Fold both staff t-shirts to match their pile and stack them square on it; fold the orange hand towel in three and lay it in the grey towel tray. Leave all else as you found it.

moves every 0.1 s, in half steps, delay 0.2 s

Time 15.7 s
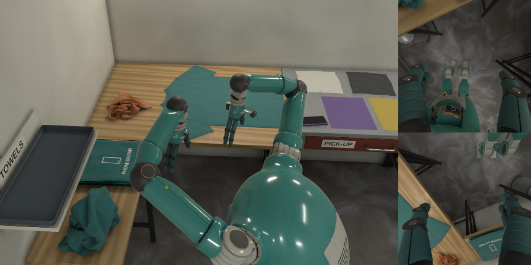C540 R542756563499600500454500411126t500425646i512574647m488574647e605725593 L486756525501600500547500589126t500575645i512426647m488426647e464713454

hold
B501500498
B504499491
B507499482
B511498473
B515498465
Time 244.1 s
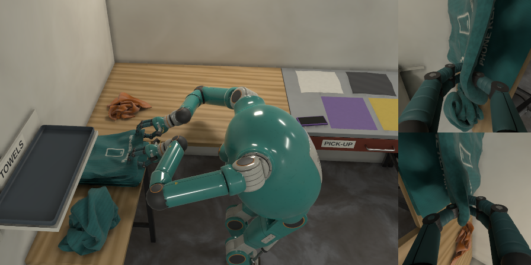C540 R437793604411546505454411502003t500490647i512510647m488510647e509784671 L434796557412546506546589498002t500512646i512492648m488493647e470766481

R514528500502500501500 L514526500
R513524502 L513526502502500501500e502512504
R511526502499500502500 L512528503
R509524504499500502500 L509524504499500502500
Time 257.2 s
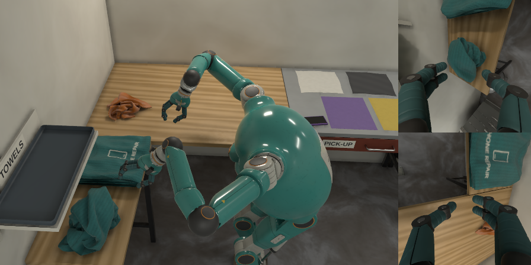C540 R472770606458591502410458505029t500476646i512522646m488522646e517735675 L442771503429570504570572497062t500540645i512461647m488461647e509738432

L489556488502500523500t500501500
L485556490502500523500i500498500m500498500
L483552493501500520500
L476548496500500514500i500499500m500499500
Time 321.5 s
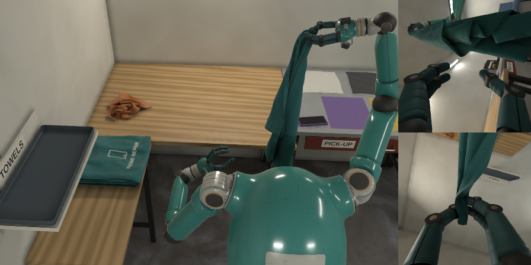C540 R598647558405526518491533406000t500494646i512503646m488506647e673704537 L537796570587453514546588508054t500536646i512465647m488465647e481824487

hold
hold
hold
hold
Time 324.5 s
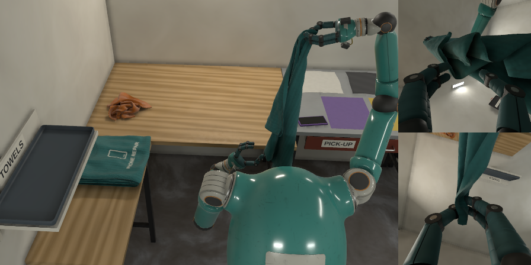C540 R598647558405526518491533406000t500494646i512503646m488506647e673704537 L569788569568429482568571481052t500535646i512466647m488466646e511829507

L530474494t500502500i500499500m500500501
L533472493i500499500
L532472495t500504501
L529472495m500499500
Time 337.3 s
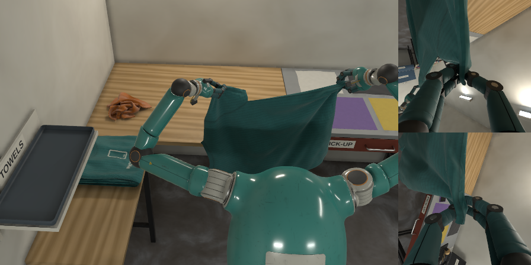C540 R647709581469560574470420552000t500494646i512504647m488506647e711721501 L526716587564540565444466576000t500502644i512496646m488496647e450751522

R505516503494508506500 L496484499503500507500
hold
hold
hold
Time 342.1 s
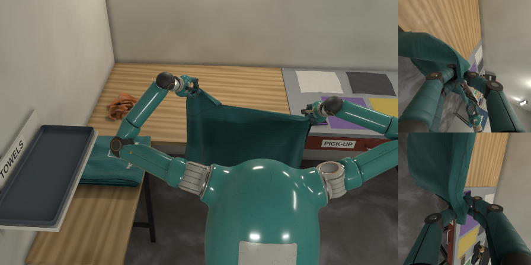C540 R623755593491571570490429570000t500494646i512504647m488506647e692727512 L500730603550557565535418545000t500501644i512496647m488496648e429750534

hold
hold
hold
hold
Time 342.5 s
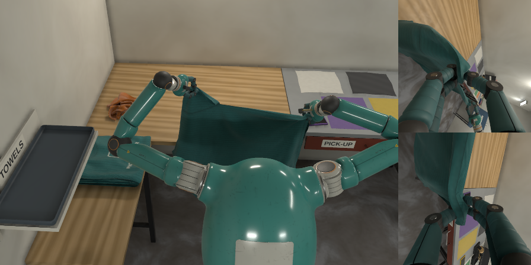C540 R624755592491570570490429570000t500494646i512504647m488506647e691727512 L500730602550557565535418545000t500501644i512496647m488496648e429750534

hold
hold
L500500500
hold
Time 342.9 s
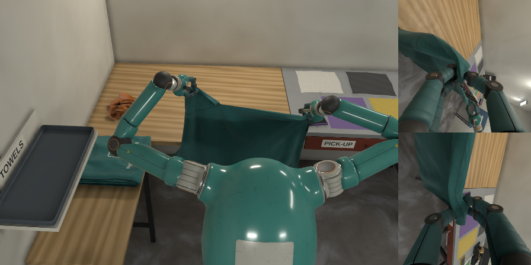C540 R623755593491571570490429570000t500494646i512504647m488506647e691727512 L500730603550557565535418545000t500501644i512496647m488496648e429750534

hold
hold
hold
hold
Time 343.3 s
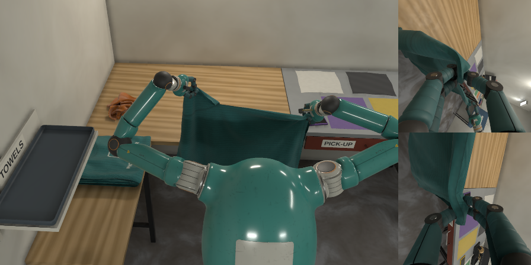C540 R623755593491571570490429570000t500494646i512504647m488506647e691727512 L500730603550557565535418545000t500501644i512496647m488496648e429750534

hold
hold
hold
hold
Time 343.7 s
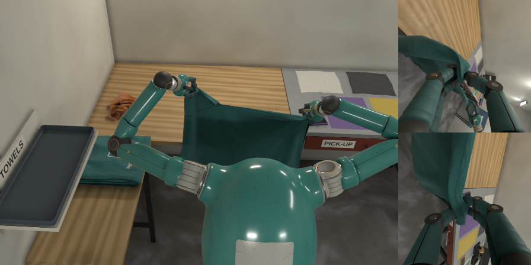C540 R623755593491571570490429570000t500494646i512504647m488506647e691727512 L500730603550557565535418545000t500501644i512496647m488496648e429750534

hold
hold
hold
hold
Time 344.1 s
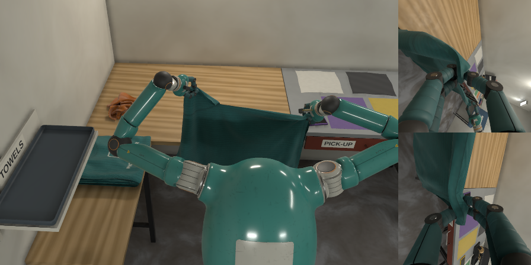C540 R623755593491571570490429570000t500494646i512504647m488506647e691727512 L500730603550557565535418545000t500501644i512496647m488496648e429750534

hold
hold
hold
hold
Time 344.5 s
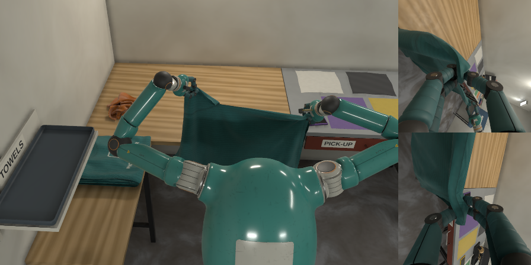C540 R623755593491571570490429570000t500494646i512504647m488506647e691727512 L500730603550557565535418545000t500501644i512496647m488496648e429750534

hold
hold
hold
hold
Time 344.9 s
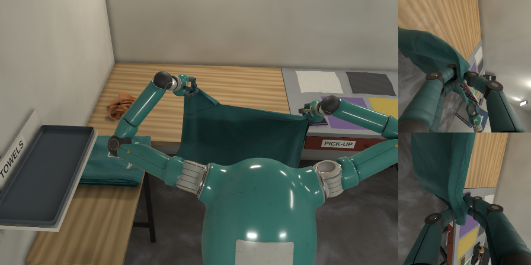C540 R623755593491571570490429570000t500494646i512504647m488506647e691727512 L500730603550557565535418545000t500501644i512496647m488496648e429750534

hold
hold
hold
hold
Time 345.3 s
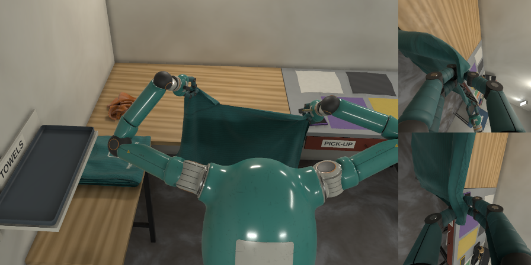C540 R623755593491571570490429570000t500494646i512504647m488506647e691727512 L500730603550557565535418545000t500501644i512496647m488496648e429750534

hold
hold
hold
hold
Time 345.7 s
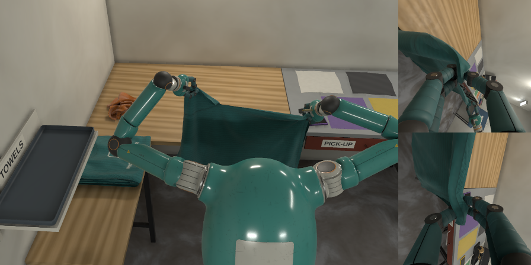C540 R623755593491571570490429570000t500494646i512504647m488506647e691727512 L500730603550557565535418545000t500501644i512496647m488496648e429750534

hold
hold
hold
hold
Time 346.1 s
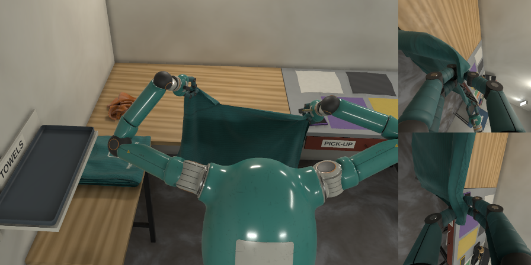C540 R623755593491571570490429570000t500494646i512504647m488506647e691727512 L500730603550557565535418545000t500501644i512496647m488496648e429750534

R500498500 L500506500497496493500
R502496501 L500514500493492488500
R502496504 L502518501491490485500
R502496504 L501518503490488482500
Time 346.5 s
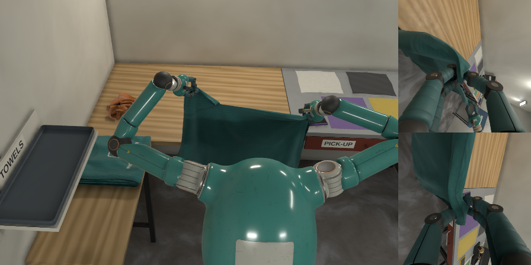C540 R623755593491571570490429570000t500494646i512504647m488506647e691727512 L500731603550557565532418547000t500501644i512496647m488496647e428751533

R502496504 L501522503490486479500
R502494504 L502524501488484478500
R502494504 L502526501487484477500
R504494505 L501526503488484475500
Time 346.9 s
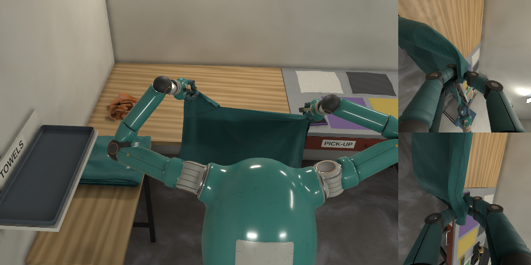C540 R624754594491571570490429570000t500494646i512504647m488506647e691727512 L500736603552554566513419557000t500501644i512495647m488497647e428756532

R504494505500502500500 L501526503488484475500
R502494504 L501526503487484477500
R502496504 L502524501488484478500
R502496504 L500524500488484478500
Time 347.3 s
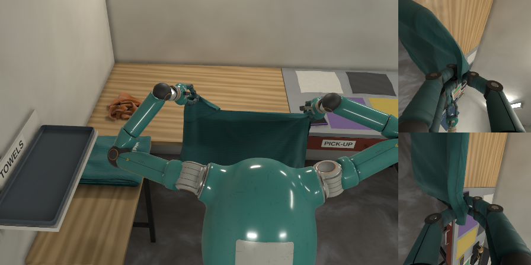C540 R625753595491571570491429570000t500494646i512504647m488506647e691727513 L501742604554551567491424565000t500501644i512495647m488498647e428763530

R502496504 L500524500488486478500
R502494504 L501522503490488479500
R502496504 L501520503492490483500
R503496502 L502514501493490486500
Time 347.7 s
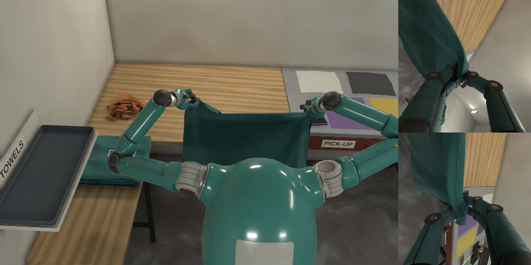C540 R625752595491571570491429570000t500494646i512504647m488506647e691727513 L501746604554548569474432568000t500501644i512494647m488498647e428770528

R502498501 L500508500
hold
hold
hold
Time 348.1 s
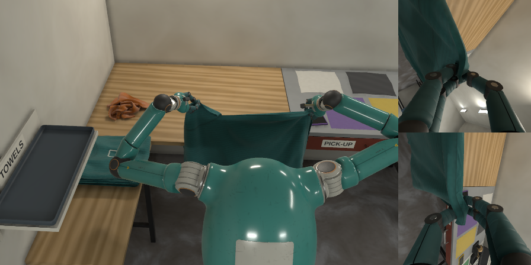C540 R625751596491571570491429570000t500494646i512504647m488506647e691727514 L501749604554547570465437569000t500501644i512494647m488499647e428772527

hold
hold
hold
L500500500498500499500
hold
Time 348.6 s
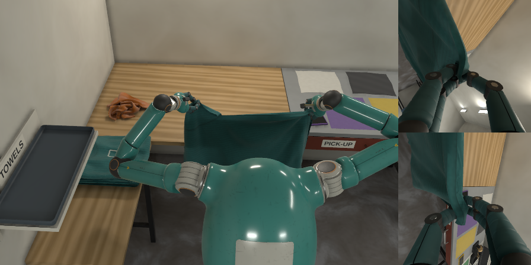C540 R625751596491571570491429570000t500494646i512504647m488506647e691727514 L501749604554547570465437570000t500501644i512494647m488499647e428772527

hold
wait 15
R500490500 L500494500493498496500
R500480500 L502488501487496491500
R502474501 L501482503482494488500
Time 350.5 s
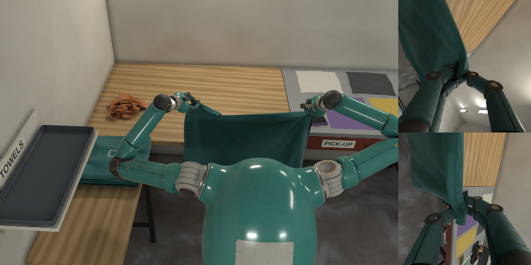C540 R625751596491571570491429570000t500494646i512504647m488506647e691727514 L501749604555548569464440571000t500501644i512494647m488499647e428771528

R501472503 L501482503480494487500
R501468503 L501480503478494486500
R501466503 L501478503475492483500
R501464503 L501478503474492481500
